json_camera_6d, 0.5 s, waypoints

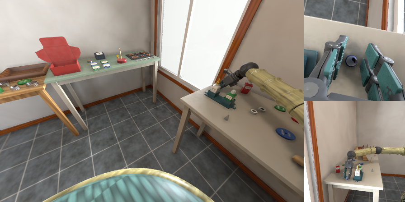R 540 -119 841, -22 31 92, 92 -26 30, 34. Base. Camera 1329, 0 -77 -64
{"arm": {"position": [0.540, -0.119, 0.841], "rotation": [-0.332, -0.914, 0.232, 0.918, -0.257, 0.301], "gripper": 0.034}, "base": [0.000, 0.000, 0.000]}

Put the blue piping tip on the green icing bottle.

{"arm": {"position": [0.540, -0.118, 0.843], "rotation": [-0.332, -0.914, 0.232, 0.919, -0.258, 0.299], "gripper": 0.013}, "base": [0.000, 0.000, 0.000]}
